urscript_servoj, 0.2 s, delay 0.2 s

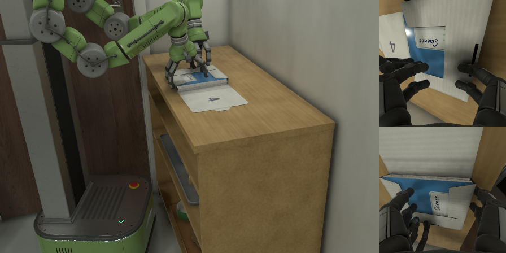R joints -21 -16 45 90 141 137 -48, 433 -4 38, 10 26 -96, -91 -36 -19, 114, tips 19 -65 147, 18 65 147, -18 65 146, -18 -65 146. L joints -1 -24 60 76 158 127 75, 477 92 43, 15 -39 -91, -33 85 -42, 51, tips 19 33 132, 18 -33 133, -18 -33 133, -18 33 133. Torso joints 648. Base. Camera 591 -1445 545, -10 89 -44, 99 9 -5
servoj([-0.3721, -0.2793, 0.7826, 1.5743, 2.4534, 2.3968, -0.8445]) # right
rq_move(25) # right
set_thumb([0.019, -0.065, 0.147]) # right
set_index([0.018, 0.065, 0.147]) # right
set_middle([-0.018, 0.065, 0.146]) # right
set_ring([-0.018, -0.065, 0.146]) # right
servoj([-0.0242, -0.4147, 1.0558, 1.3269, 2.7586, 2.2149, 1.3036]) # left
rq_move(152) # left
set_thumb([0.019, 0.033, 0.132]) # left
set_index([0.018, -0.033, 0.133]) # left
set_middle([-0.018, -0.033, 0.133]) # left
set_ring([-0.018, 0.033, 0.133]) # left
set_torso([0.648])
set_base([0.000, 0.000, 0.0000])

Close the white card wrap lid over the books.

servoj([-0.3725, -0.2747, 0.7801, 1.5714, 2.4553, 2.3935, -0.8425]) # right
rq_move(26) # right
set_thumb([0.019, -0.064, 0.147]) # right
set_middle([-0.018, 0.065, 0.147]) # right
servoj([-0.0206, -0.4149, 1.0489, 1.3285, 2.7701, 2.2060, 1.3063]) # left
rq_move(151) # left
set_thumb([0.018, 0.033, 0.132]) # left
set_index([0.018, -0.034, 0.133]) # left
set_ring([-0.018, 0.037, 0.133]) # left
set_base([0.000, 0.000, 0.0004])
